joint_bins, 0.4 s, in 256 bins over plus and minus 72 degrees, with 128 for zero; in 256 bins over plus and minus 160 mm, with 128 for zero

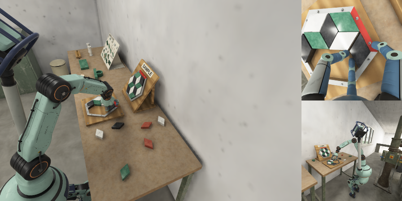R joints -35 18 101 19 36 79, 396 375 42, 6 41 -91, 51 -80 -32, 46, tips 0 -15 147, 54 31 147, -13 8 146. Torso joints 151. Base. Camera 278 -595 871, 33 70 -63, 91 -41 3

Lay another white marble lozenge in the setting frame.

129 122 127 122 132 136 82 128 128 128 128 128 128 128 128 128 128 128 128 128
